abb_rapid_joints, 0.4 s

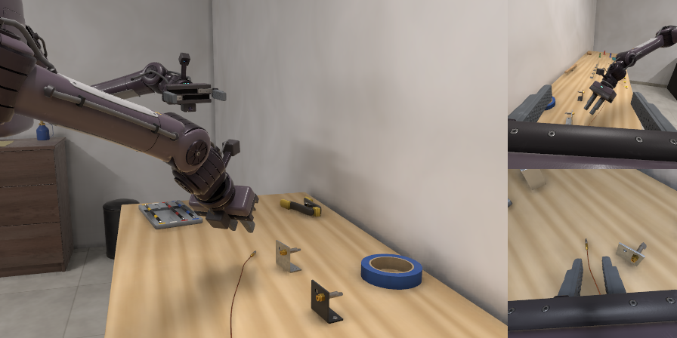R joints 60 65 -86 105 -24 -1 -114, 535 -151 97, 45 59 -67, 80 -60 1, 26. L joints 23 58 -19 109 -45 39 -128, 493 114 335, 17 -98 -7, -99 -17 -2, 110. Torso joints 778. Camera 355 -1005 373, 23 95 -19, 97 -24 -1
T_ROB_R: MoveAbsJ [60.0,65.1,-86.5,105.4,-23.8,-0.7,-114.5], vmax, fine, tool0;
T_ROB_R: g_MoveTo 26.4;
T_ROB_L: MoveAbsJ [23.2,58.1,-18.8,108.5,-45.4,38.6,-128.1], vmax, fine, tool0;
T_ROB_L: g_MoveTo 110.0;
Set_torso [778.3];

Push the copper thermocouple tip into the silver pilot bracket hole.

T_ROB_R: MoveAbsJ [57.1,52.4,-87.8,94.5,-20.2,-1.6,-117.2], vmax, fine, tool0;
T_ROB_L: MoveAbsJ [23.1,58.1,-18.7,108.6,-45.4,38.6,-128.0], vmax, fine, tool0;
